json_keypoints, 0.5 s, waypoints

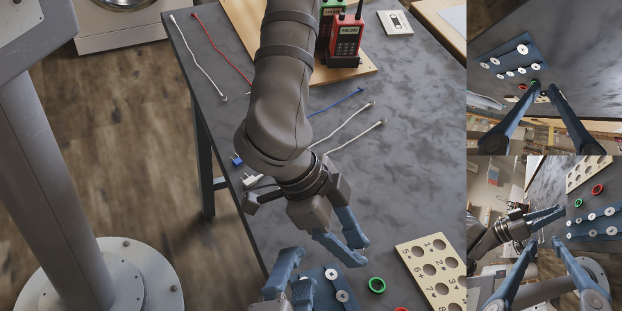R 631 -16 128, -28 85 -44, 57 -22 -79, 33. L 672 105 50, 54 15 -83, -30 95 -3, 17. Camera 735 -316 714, -37 55 -75, 84 55 -1
{"right": {"points": [663.8, -118.9, 180.8, 615.2, -10.5, 149.2, 645.8, -22.3, 106.9]}, "left": {"points": [607.1, 87.1, 149.5, 666.7, 122.5, 49.8, 677.7, 87.4, 50.8]}}

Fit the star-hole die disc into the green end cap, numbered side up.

{"right": {"points": [657.5, -149.0, 165.9, 608.7, -40.6, 134.5, 639.2, -52.3, 92.2]}, "left": {"points": [641.6, 75.1, 142.0, 700.5, 107.3, 41.2, 708.8, 76.2, 41.3]}}
